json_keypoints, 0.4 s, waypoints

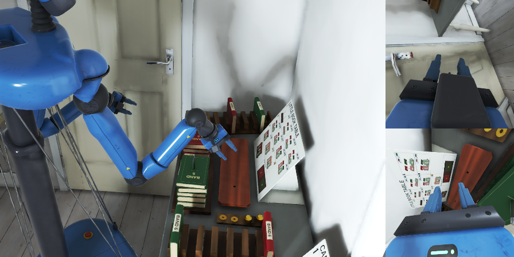R 524 -406 250, 57 -18 -80, -78 19 -60, 42. L 430 228 158, 81 0 -58, -58 0 -81, 43. Base. Camera -314 -1332 1209, 48 67 -57, 82 -57 2
{"right": {"points": [455.7, -384.2, 345.9, 548.5, -412.0, 268.6, 500.5, -400.2, 231.5]}, "left": {"points": [332.6, 228.6, 227.9, 412.2, 228.2, 132.8, 448.5, 228.2, 183.7]}, "base": [0.0, 0.0, 0.000]}

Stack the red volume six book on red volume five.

{"right": {"points": [486.6, -533.6, 350.4, 547.4, -567.9, 248.0, 495.3, -542.2, 227.0]}, "left": {"points": [332.7, 228.4, 227.9, 412.2, 228.1, 132.8, 448.5, 228.2, 183.7]}, "base": [0.1, -0.1, 0.000]}
